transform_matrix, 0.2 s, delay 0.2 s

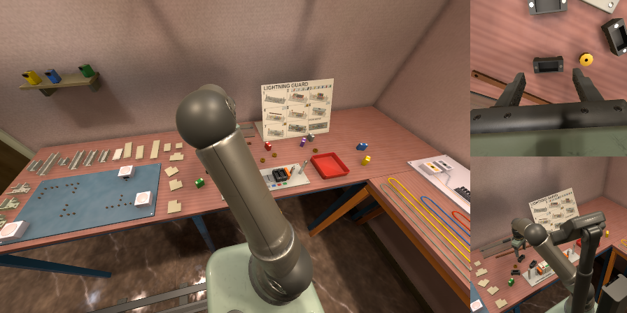R 548 60 81, -1 0 -100, -42 91 0, 71. Base. Head -12 49. Camera 9 135 630, 65 -13 -75, -20 -98 0
matrix: -0.906 -0.424 -0.007 0.548 -0.424 0.906 -0.005 0.060 0.009 -0.001 -1.000 0.081; gripper: 0.071
base: 0.000 0.000 0.000
head: -0.201 0.850

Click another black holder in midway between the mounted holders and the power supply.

matrix: -0.916 -0.401 -0.006 0.549 -0.401 0.916 0.000 0.061 0.006 0.002 -1.000 0.078
head: -0.200 0.850
